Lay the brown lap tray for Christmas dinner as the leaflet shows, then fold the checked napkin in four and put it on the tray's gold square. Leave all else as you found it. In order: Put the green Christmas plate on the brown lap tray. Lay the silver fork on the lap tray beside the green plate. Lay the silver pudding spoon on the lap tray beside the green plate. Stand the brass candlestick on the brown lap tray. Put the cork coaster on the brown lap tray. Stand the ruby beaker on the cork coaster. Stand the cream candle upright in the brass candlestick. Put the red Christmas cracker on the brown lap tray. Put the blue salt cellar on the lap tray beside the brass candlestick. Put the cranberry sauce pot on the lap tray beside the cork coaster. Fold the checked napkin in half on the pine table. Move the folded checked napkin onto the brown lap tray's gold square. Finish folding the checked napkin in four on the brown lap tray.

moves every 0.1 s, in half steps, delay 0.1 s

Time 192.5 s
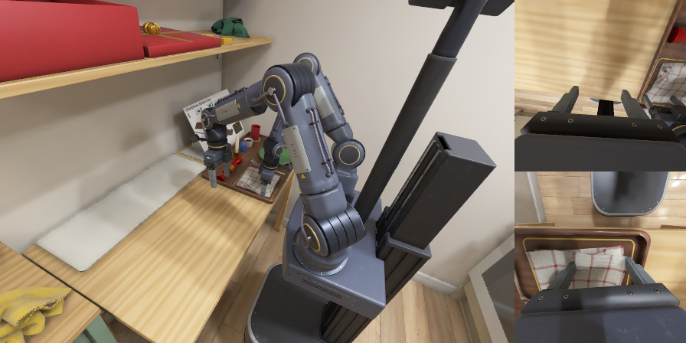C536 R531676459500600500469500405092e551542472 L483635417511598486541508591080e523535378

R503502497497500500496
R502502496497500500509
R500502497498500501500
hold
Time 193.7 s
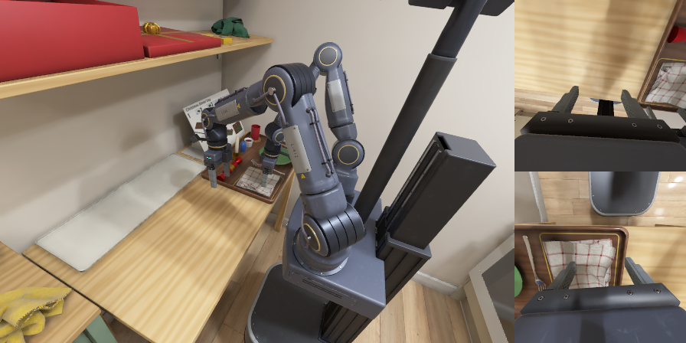C536 R530657455499600499469499405091e568533473 L483635417511598486541508591080e523535378

R474446424
R472458416
R469462413
R469466413e471500475
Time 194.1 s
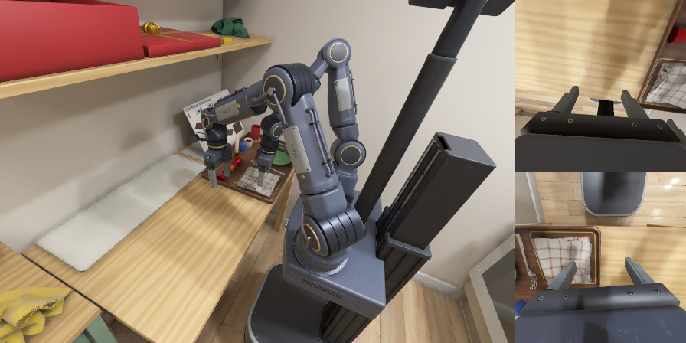C536 R524645439499600499469499405091e571529467 L483635417511598486541508591080e523535378

R469466413
R474470424
R482476439
R490486464
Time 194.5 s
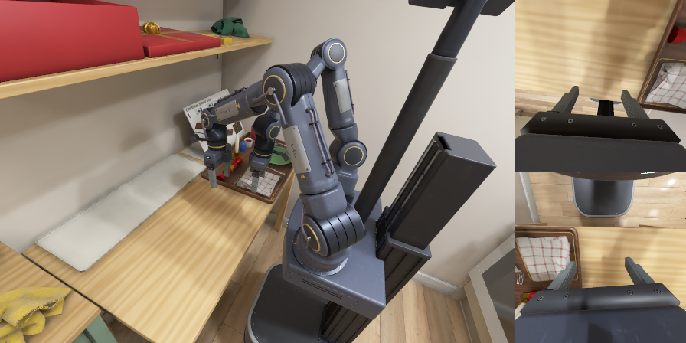C536 R518639422500600499469499405091e565529461 L483635417511598486541508591080e523535378

hold
hold
hold
hold
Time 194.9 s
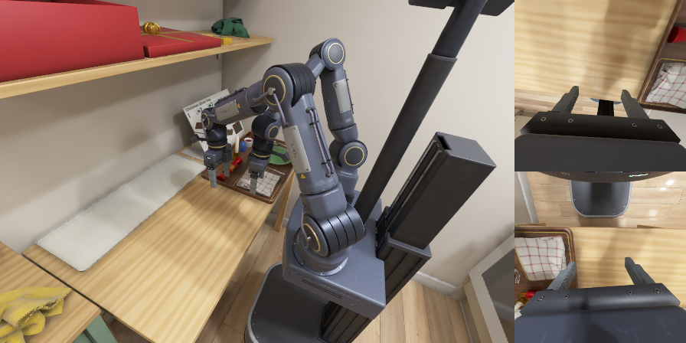C536 R517638419499600499469499405091e563529459 L483635417511598486541508591080e523535378

hold
hold
hold
hold
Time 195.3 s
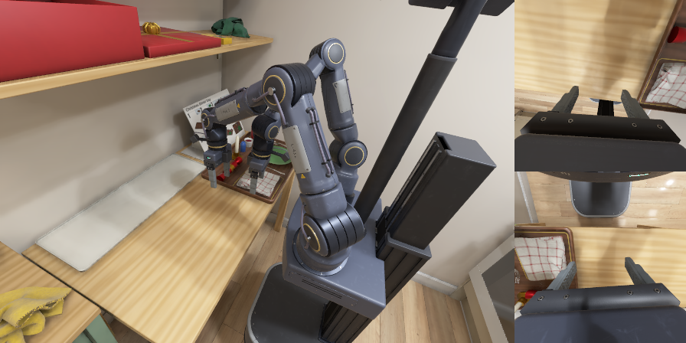C536 R517638419499600499469499405091e563529459 L483635417511598486541508591080e523535378

hold
hold
hold
hold
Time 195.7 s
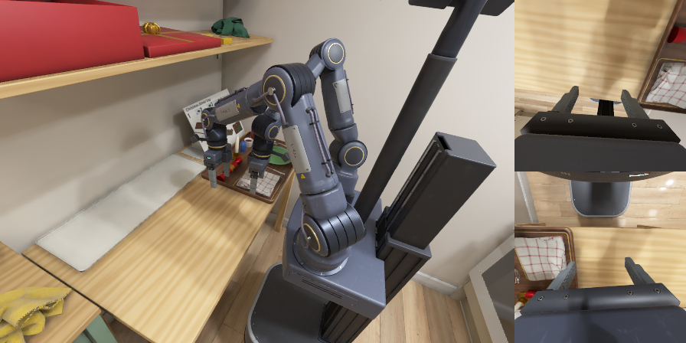C536 R517638419499600499469499405091e563529459 L483635417511598486541508591080e523535378

done
